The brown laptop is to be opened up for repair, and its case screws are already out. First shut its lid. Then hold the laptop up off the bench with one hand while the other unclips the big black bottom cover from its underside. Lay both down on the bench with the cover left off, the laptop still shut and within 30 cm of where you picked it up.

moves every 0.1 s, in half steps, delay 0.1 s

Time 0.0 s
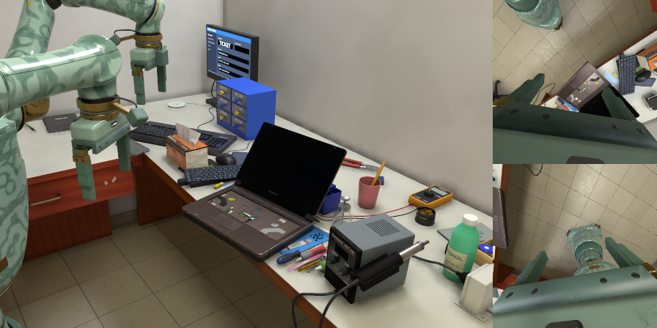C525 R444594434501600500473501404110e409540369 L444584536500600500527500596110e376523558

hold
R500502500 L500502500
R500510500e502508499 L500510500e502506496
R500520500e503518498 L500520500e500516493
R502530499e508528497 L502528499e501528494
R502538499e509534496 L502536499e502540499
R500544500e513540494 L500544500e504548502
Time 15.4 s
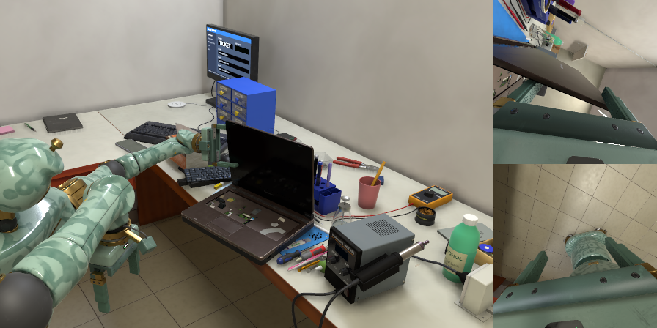C525 R443656433501600501473501404110e433602362 L499641587582483446496403524110e400660571

L492524496534490464500
L498522501
hold
L506520508
hold
L506520508520488476500
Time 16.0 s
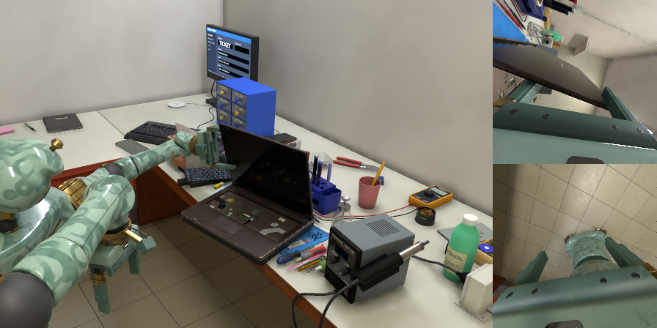C525 R443656433501600501473501404110e433602362 L497641585580482443489402516110e399663570

L503522505522488472500
L498524501524490469500
L494528495528492463500
L489532491534496457500
L486536487534498454500
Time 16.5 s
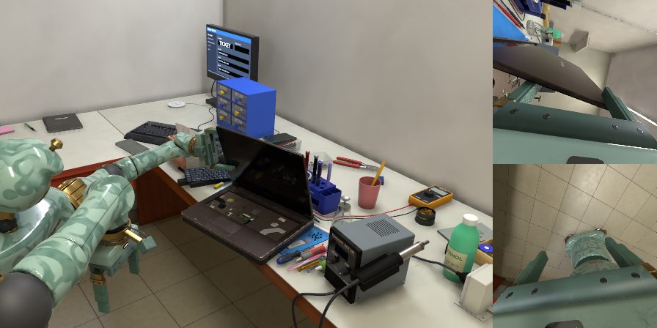C525 R443656433501600501473501404110e433602362 L495642583577481439483402509110e398663570

L485538489533500453500
L485542489536500453500
L485544489534500454500
L485544489534500457500
L486544490533502460500
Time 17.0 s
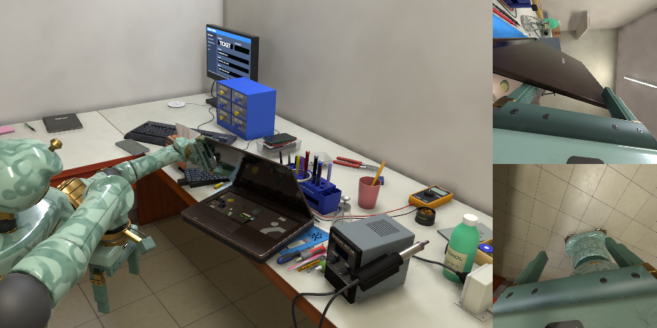C525 R443656433501600501473501404110e433602362 L489647577569481430465407490110e398666569

L492538496527500465500
L497534499520498469500
hold
L504526509511496478500
hold
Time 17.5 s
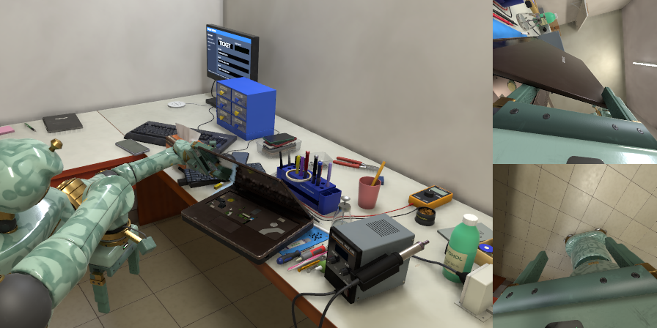C525 R443656433501600501473501404110e433602362 L487650574565484426456412481110e397668569

hold
L501528509514496478500
L498532504519498475500
L493542500527500472500
L491548497534502472500
L488554496538502474500
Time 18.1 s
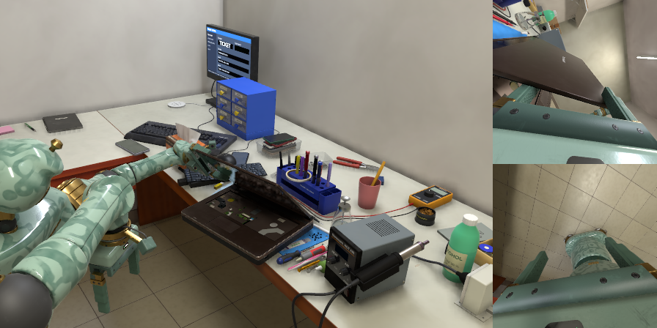C525 R443656433501600501473501404110e433602362 L486651572563486423451416476110e397668568

L488560496539500475500
L488564496540500477500
L492564498541500482500
L494556502536500485500
L498546504528500491500
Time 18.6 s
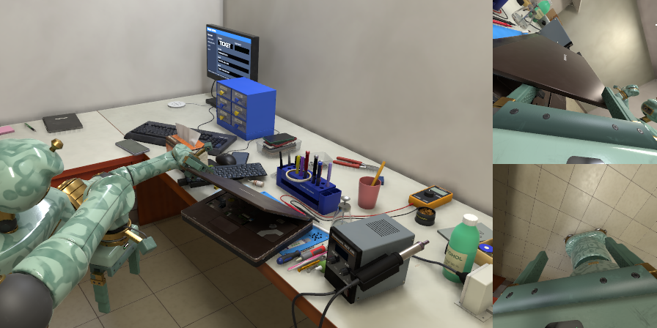C525 R443656433501600501473501404110e433602362 L482660568558495419438433460110e394670568

L501538509520498494500
hold
hold
hold
L504522509510498500500
L505516507505498504500
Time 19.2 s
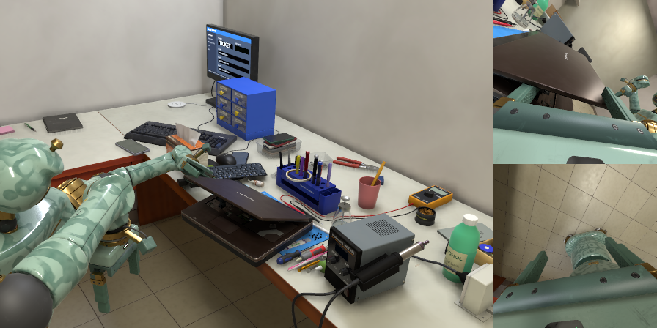C525 R443656433501600501473501404110e433602362 L481663567557498418435438456110e393670568

L503508505498498508500
L504498502494500509500
L503494501492502513500
L501496502492502520500
L495498506495500521500
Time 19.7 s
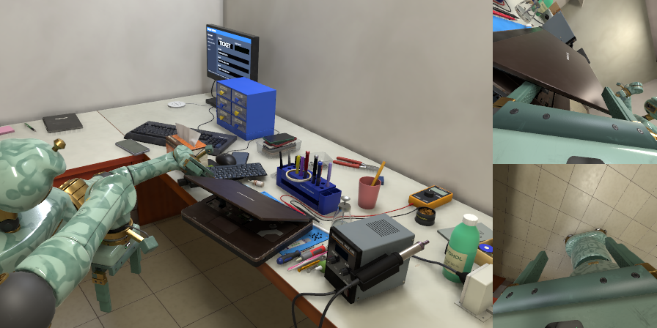C525 R444656433501600500473501404110e433602362 L482663568557499418442429461110e394669568

L488496511496496519500
L476496519501492516500
L465494527506488515500
L462490529509488513500
L468482527512490511500
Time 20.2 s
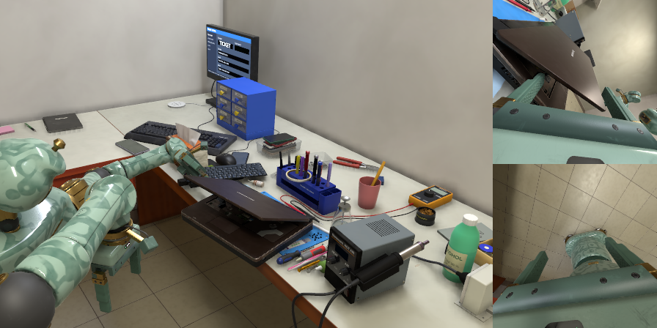C525 R444656434501600500473501404110e433602362 L476661573562509422457421457110e389666569

L488466518519500506500
L506450505523508501500
L518452487523512498500
L521462471520512498500
L524476457515508497500
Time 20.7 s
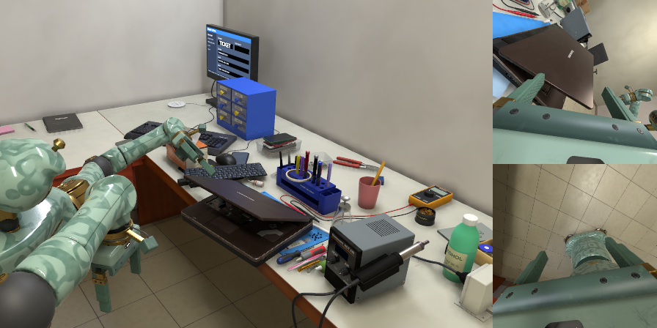C525 R444656434501600500473501404110e433602362 L476651574559525423458429444110e389657571

L523488452511506498500
L519494458506504498500
L514496468503502498500
L507496483502502499500
L501498494
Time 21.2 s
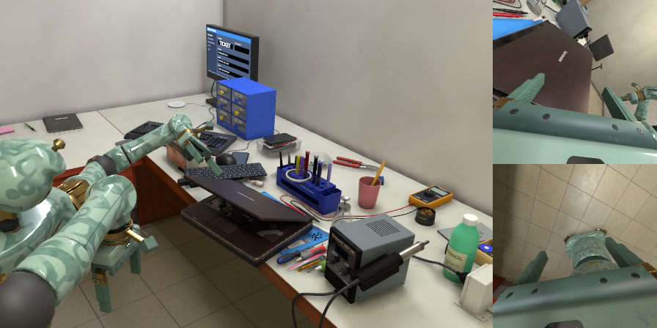C525 R444656434501600500473501404110e433602362 L481649564556530423454434441110e391656571

hold
hold
hold
L506500491503504498460
L516502481508508497460
L531504464515514497460
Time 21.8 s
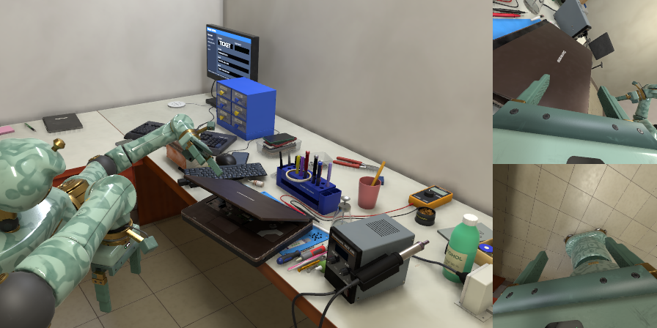C525 R444656434501600500473501404110e433602362 L482649563554531422452435441077e392656571

L544506450520520498460
L552506442524524496460
L554506441525524495460
L551506443524524496500
L547508448522522497500
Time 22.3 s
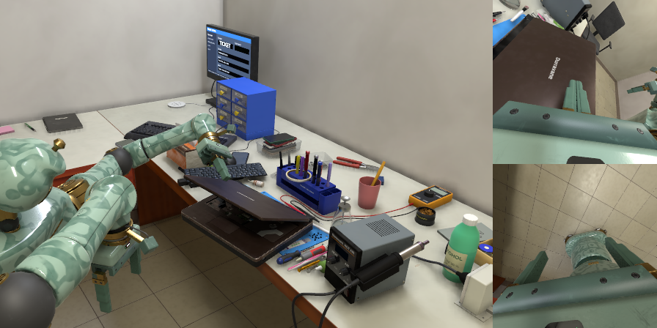C525 R444656434501600500473501404110e433602362 L495650548540545420438449440000e405650573

L534514462515514497500
L521522478511508498500
L508528494
L501532502502502499500
L498534504
